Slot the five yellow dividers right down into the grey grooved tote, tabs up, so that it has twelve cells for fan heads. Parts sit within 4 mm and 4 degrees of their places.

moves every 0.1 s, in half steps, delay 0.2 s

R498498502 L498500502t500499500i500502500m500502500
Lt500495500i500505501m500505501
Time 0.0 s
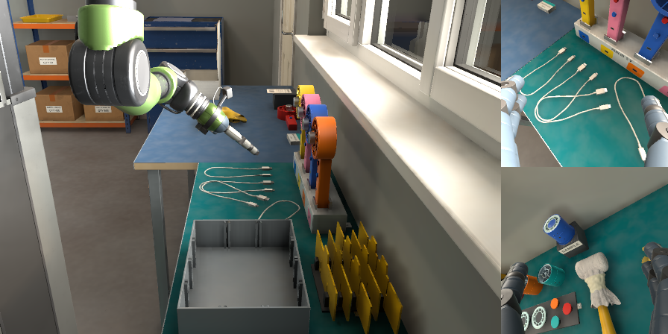C524 R510601271582555514487543411126t500425646i512574647m488574647e436540320 L493601524546567558567517427126t500575645i512426647m488426647e448538422

Lt500482504i500519505m500519505
Lt500468506i500522505m500522505
Lt500468505i500520504m500520504
Lt500468501i500514501m500514501
Lt500469497i500510500m500510500
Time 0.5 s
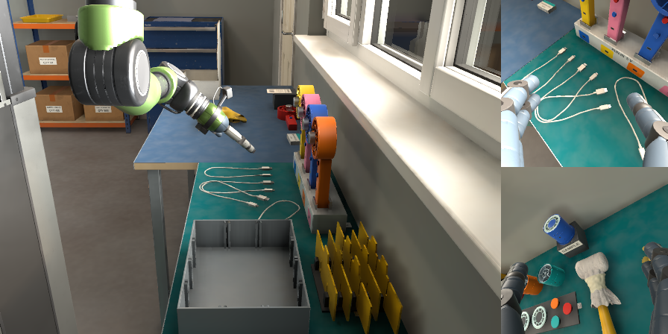C524 R510601271582555514487543411126t500425646i512574647m488574647e436540321 L493601524546567558567517427084t500547651i512447651m488447651e448538422

Lt500469494i500508499m500508499
Lt500470491i500507499m500507499
Lt500474488i500506498m500506498
Li500506498m500506498
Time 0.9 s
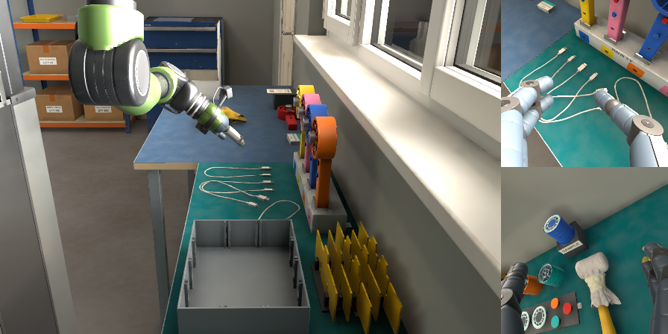C524 R510601271582555514487543411126t500425646i512574647m488574647e436540321 L493601524546567558567517427036t500510646i512458651m488458651e448538422

Li500506498m500506498
Li500506498m500506498
Li500505497m500505497
Li500504498m500504498
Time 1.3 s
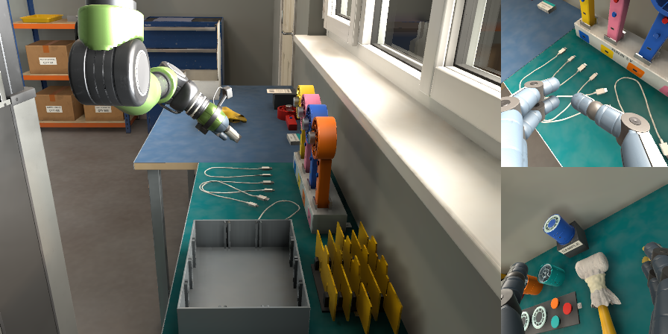C524 R510601271582555514487543411126t500425646i512574647m488574647e436540321 L493601524546567558567517427012t500494637i512465649m488465649e448538422

hold
hold
L498500502
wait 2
B500501502
B497507512
B492516529
B487525546
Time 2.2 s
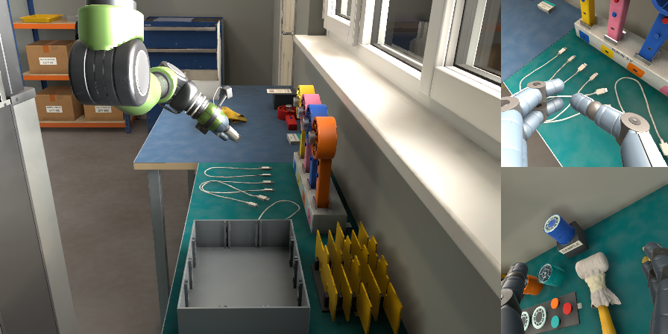C524 R511601272582555515487543411126t500425646i512574647m488574647e437540322 L492601524546567559567518428008t500494637i512469647m488469647e448538423

B484530555
B484531554
B487526546
B492517531
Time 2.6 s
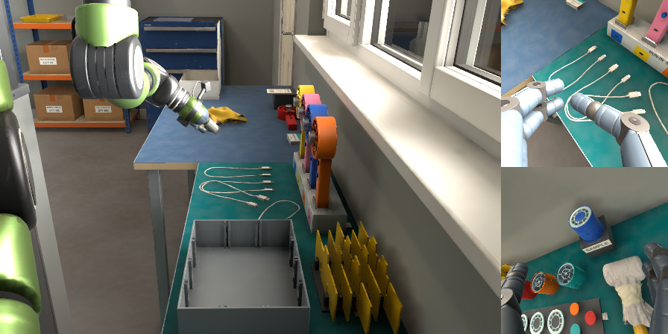C524 R525601299579555526500543410126t500425646i512574647m488574647e445540339 L471601546537567565576518438008t500494637i512469647m488469647e441539441

L501494488
hold
hold
hold
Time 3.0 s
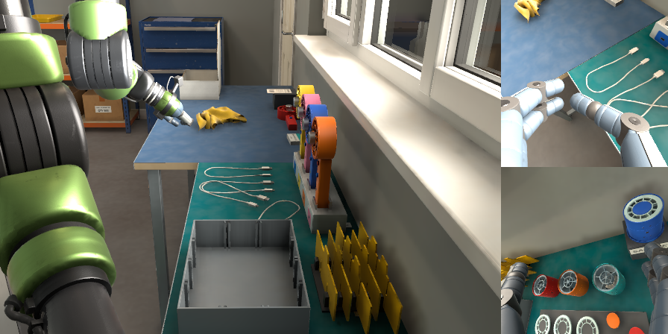C524 R531600314577555531507542410126t500425646i512574647m488574647e448540344 L458602557533567567581517444008t500494637i512469647m488469647e437538446

hold
hold
hold
hold
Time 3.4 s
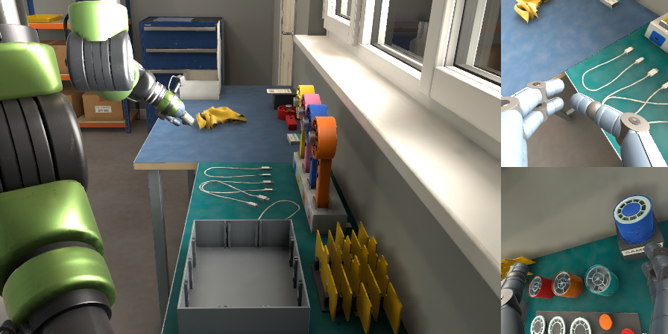C524 R531602312577555532507543410126t500425646i512574647m488574647e448540345 L459601555532566567581518444008t500494637i512469647m488469647e437539446

hold
hold
hold
hold
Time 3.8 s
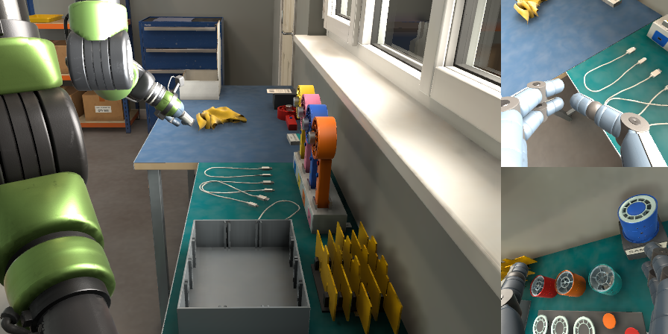C524 R531601313577555532507543410126t500425646i512574647m488574647e448540345 L459601556532567567581517444008t500494637i512469647m488469647e437539446

L500502502
L510512495498508500500
L524522482494516501500
L548538459490532501500
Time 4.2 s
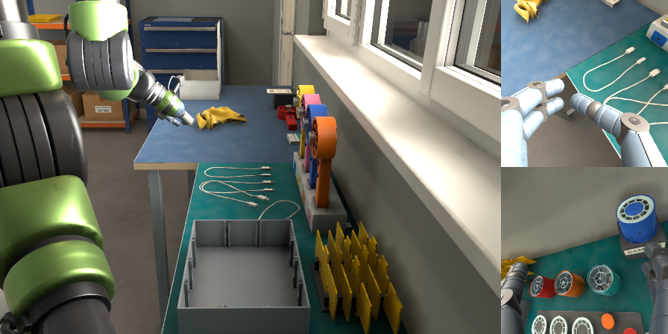C524 R531601313577555532507543410126t500425646i512574647m488574647e448540345 L459601555533567567581517444008t500494637i512469647m488469647e437539446

L570548437486546501500
L582550416482556500500
L583542403480562500500
L578530394480564502500
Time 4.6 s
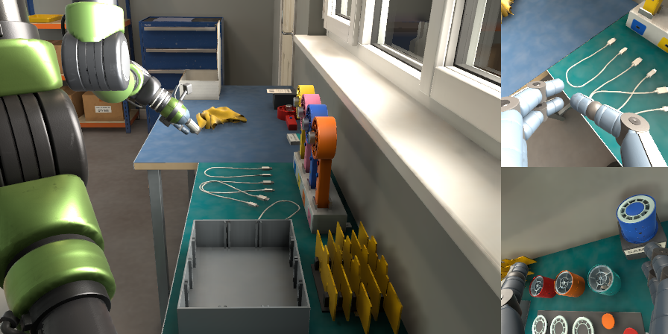C524 R531601313577555532507543410126t500425646i512574647m488574647e448540345 L469608547545571555567514427008t500494637i512469647m488469647e433539448

L575518386482566504500
L570508379484566506500
L566500375489566507500
L562494371495566509500
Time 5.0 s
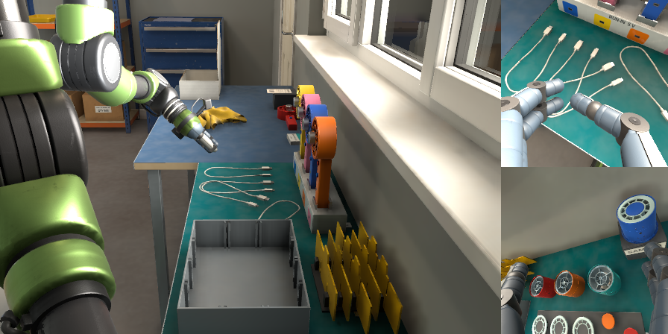C524 R531601313577555532507543410126t500425646i512574647m488574647e448540345 L484614527559576526534506406008t500494637i512469647m488469647e426540451

L562492371503566508500
L563492369510566503500
L566494371518564498500
L568498371522562494500
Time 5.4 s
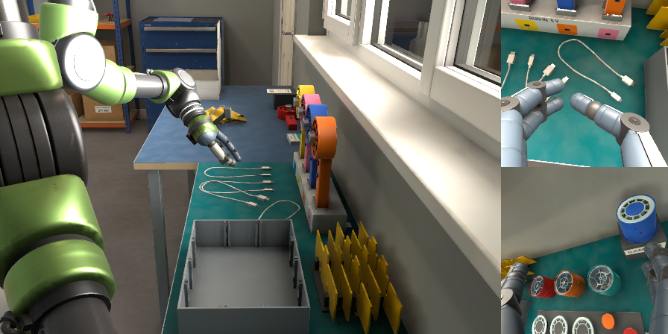C524 R531601313577555532507543410126t500425646i512574647m488574647e448540345 L495613504560580501495505400008t500494637i512469647m488469647e416540455

L570500373525560489500
L574506374526560483500
L576510374524558480500
L578514378524558478500
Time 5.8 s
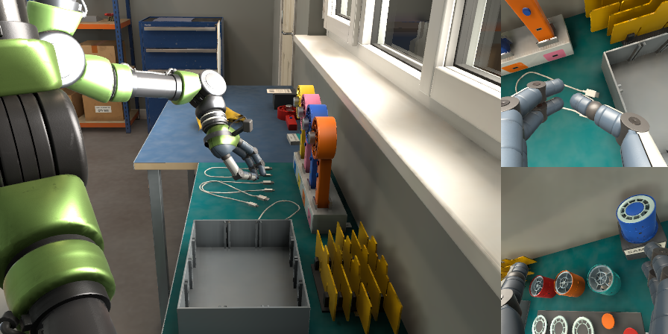C524 R531601313577555532507543410126t500425646i512574647m488574647e448540345 L508613481560579490459520411008t500494637i512469647m488469647e408540466

L581518380522558478500
L589522387522558480500
L596524394523558484500
L608522413523558490500
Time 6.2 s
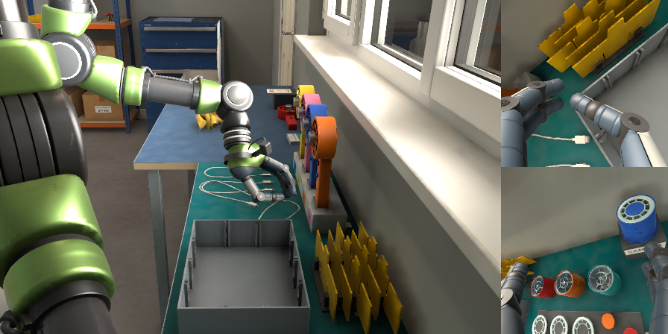C524 R531601313577555532507543410126t500425646i512574647m488574647e448540345 L522616459564574479435538434008t500494637i512469647m488469647e418543477

L612518435524556498500
L599510466520546504500
L573502489517532506500
L538498502509518505500
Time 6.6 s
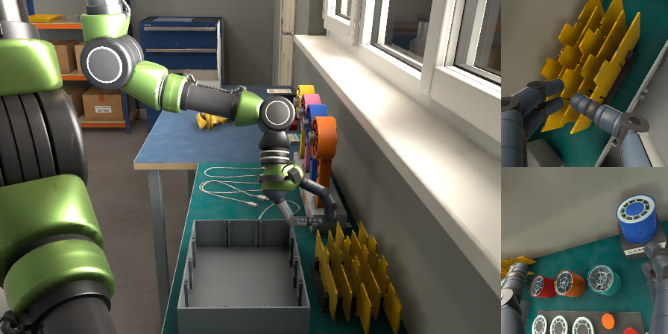C524 R531601313577555532507543410126t500425646i512574647m488574647e448540345 L541621444559574468420549467008t500494637i512469647m488469647e444543476

L515496505
hold
L498498502
hold
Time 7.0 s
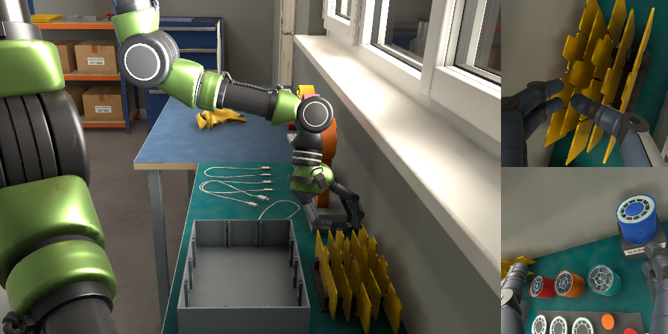C524 R531601313577555532507543410126t500425646i512574647m488574647e448540345 L548621443553578466415548479008t500494637i512469647m488469647e452542475

hold
hold
hold
hold
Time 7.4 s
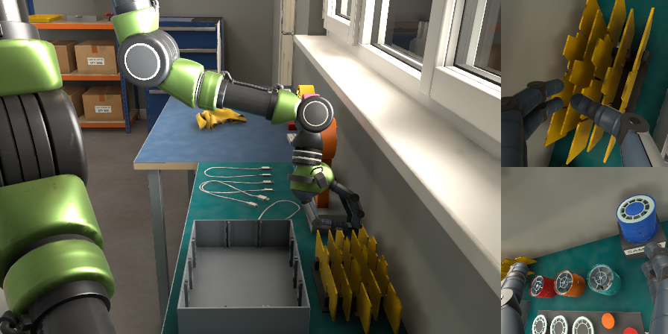C524 R531601313577555532507543410126t500425646i512574647m488574647e448540345 L548621443553578466415548479008t500494637i512469647m488469647e452542475

L498498502
hold
L500500500
hold
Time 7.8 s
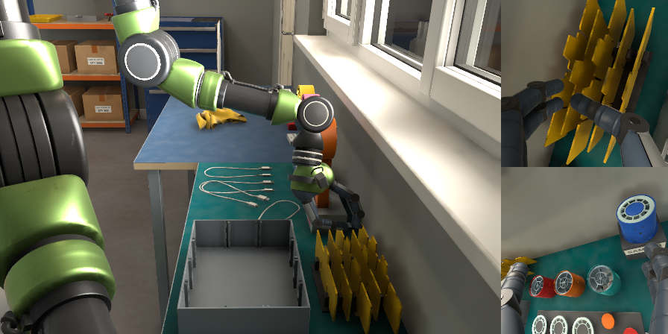C524 R531601313577555532507543410126t500425646i512574647m488574647e448540345 L548621443553578466415548478008t500494637i512469647m488469647e452542475

hold
L501520506
L503540510500498500500
L503550510
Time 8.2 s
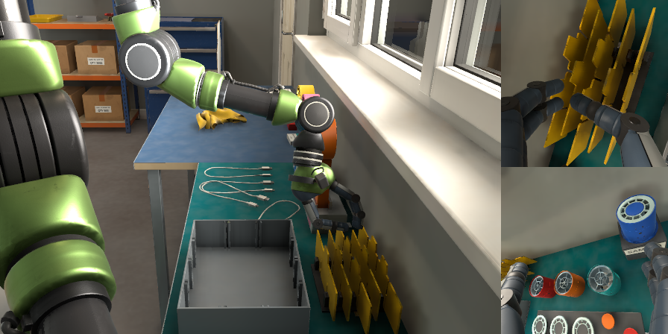C524 R531601313577555532507543410126t500425646i512574647m488574647e448540345 L549622443553578466415548478008t500494637i512469647m488469647e453542475

L501544506
L498532504
L498520502
L498512502
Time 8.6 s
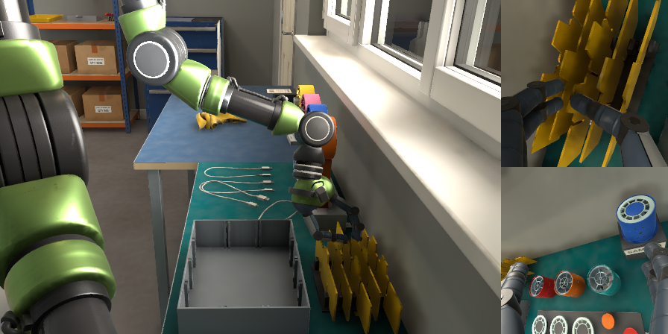C524 R531601313577555532507543410126t500425646i512574647m488574647e448540345 L549630444553578466415548478008t500494637i512469647m488469647e457541475

hold
hold
hold
hold
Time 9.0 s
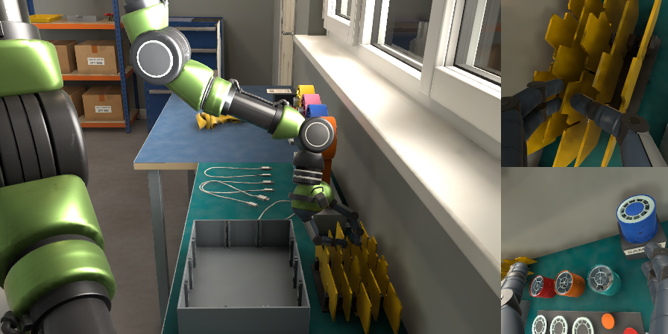C524 R531601313577555532507543410126t500425646i512574647m488574647e448540345 L549632444553578466415548478008t500494637i512469647m488469647e458541475

hold
hold
L496496500
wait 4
Lt500497498i500508502m500508502
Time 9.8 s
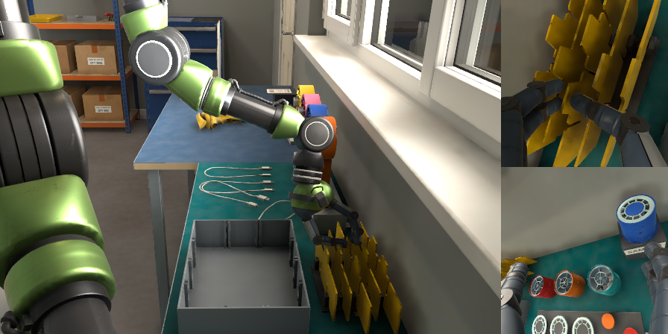C524 R531601313577555532507543410126t500425646i512574647m488574647e448540345 L549631444553578466415548478008t500494637i512469647m488469647e458541475

Li500516496m500516496
Li500516496m500516496
Li500516495m500516495
Li500515494m500515494
Lt500496498i500515494m500515494
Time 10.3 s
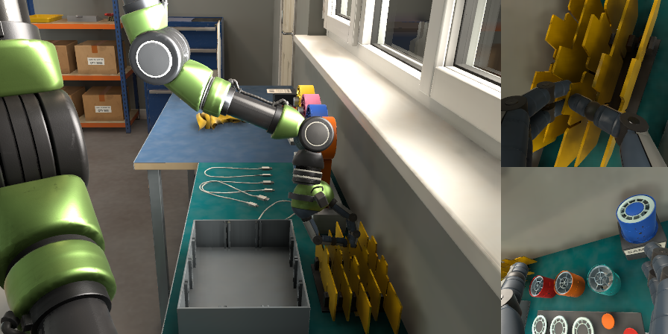C524 R531601313577555532507543410126t500425646i512574647m488574647e448540345 L549631444553578466415548478000t500493636i512480645m488480645e458541475

L498500502t500493496
Lt500491495
Lt500489494
Lt500487493
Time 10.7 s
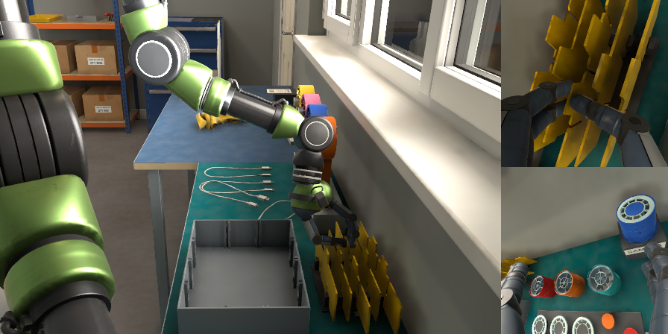C524 R531601313577555532507543410126t500425646i512574647m488574647e448540345 L549631444553578466415548478000t500493636i512481645m488481645e458541475

hold
hold
L498482502
L498460502
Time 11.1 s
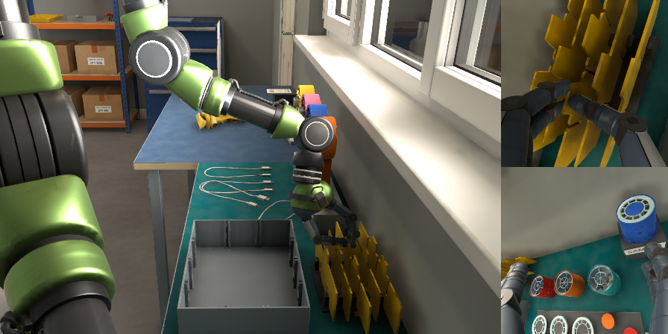C524 R531601313577555532507543410126t500425646i512574647m488574647e448540345 L549631444553578466415548478000t500492636i512479645m488479645e458541475

L498424502
L496394502
L480382502
L456390500498502502500
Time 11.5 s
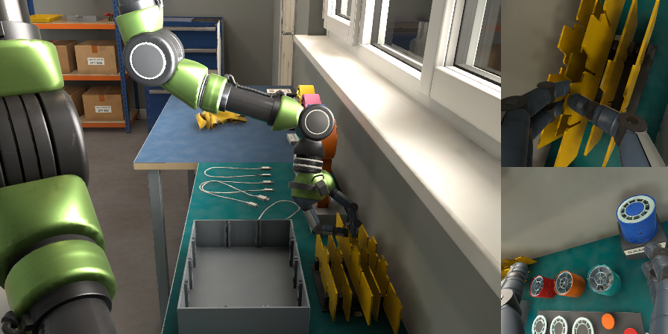C524 R531601313577555532507543410126t500425646i512574647m488574647e448540345 L549620444553578467415548478000t500491636i512479645m488479645e452542475

L418424500496502504500
L386462501497502506500
L363488501497502506500
L357498500495504509500
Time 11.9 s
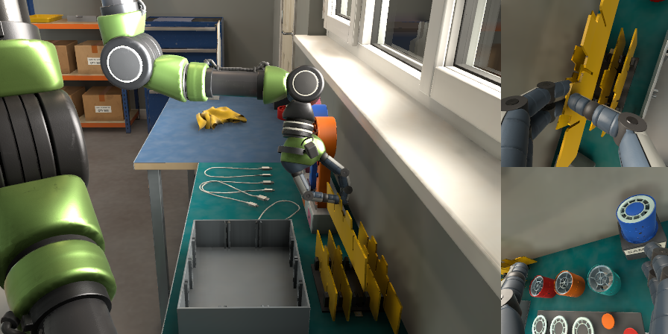C524 R531601313577555532507543410126t500425646i512574647m488574647e448540345 L537605444551579466414546478000t500491636i512479645m488479645e438544477

L361506500495504509500
L371512501495502509500
L402518502
L436522502
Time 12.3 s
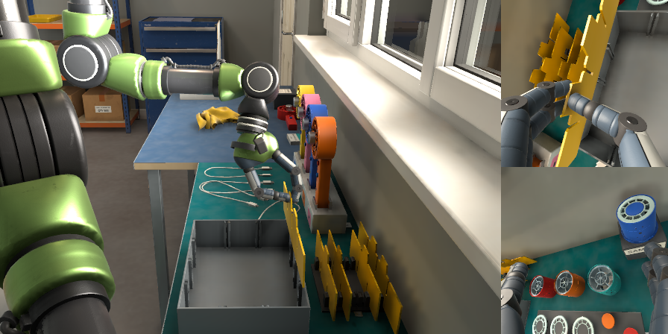C524 R531601313577555532507543410126t500425646i512574647m488574647e448540345 L513606444547580463412541478000t500491636i512479645m488479645e418543479

L468516501498502502500
L486510501
hold
hold
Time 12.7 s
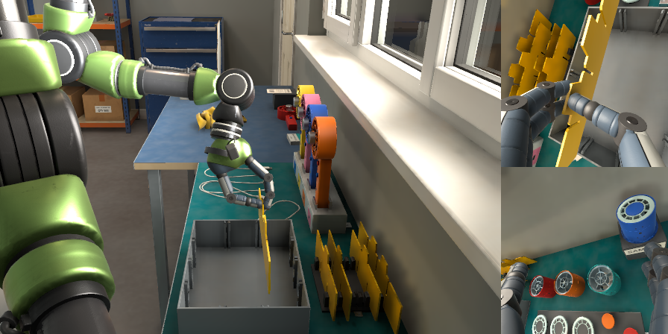C524 R531601313577555532507543410126t500425646i512574647m488574647e448540345 L504609444545581462411540478000t500491636i512479645m488479645e411541480

hold
L496506502
L496514504498502498500
L496520504
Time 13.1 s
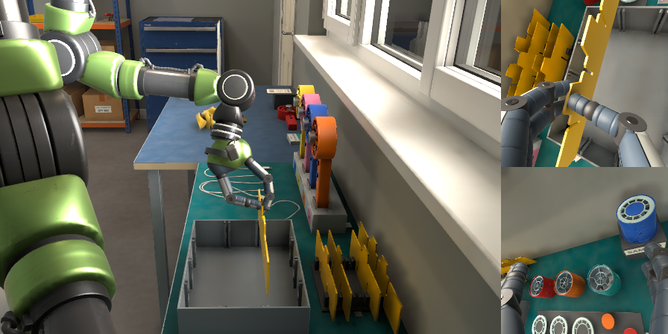C524 R531601313577555532507543410126t500425646i512574647m488574647e448540345 L504610444545581462411539479000t500491636i512479645m488479645e411541480

L498520504498502500500
L499518506
L499516508
L497514506502500500500
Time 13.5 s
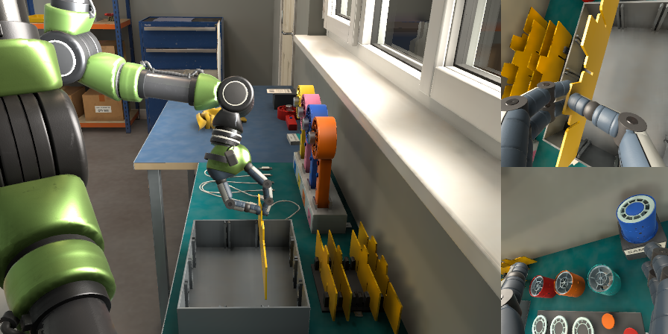C524 R531601313577555532507543410126t500425646i512574647m488574647e448540345 L504613445544580460410539479000t500491636i512479645m488479645e412542480

L498514500504500500500
L498520496506500499500
L497530494506500499500
L498542496
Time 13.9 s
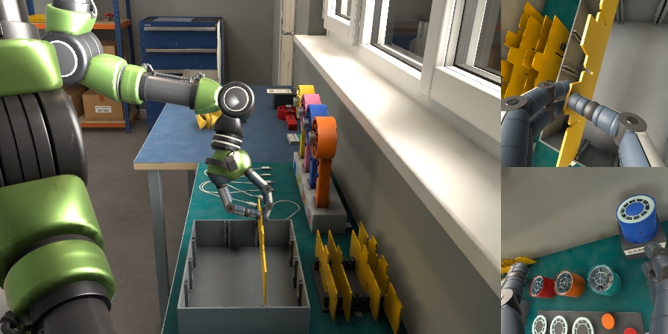C524 R531601313577555532507543410126t500425646i512574647m488574647e448540345 L504616445544581462410540480000t500491636i512479645m488479645e413542480

L498550498
L498556500
L498554500
L498544502
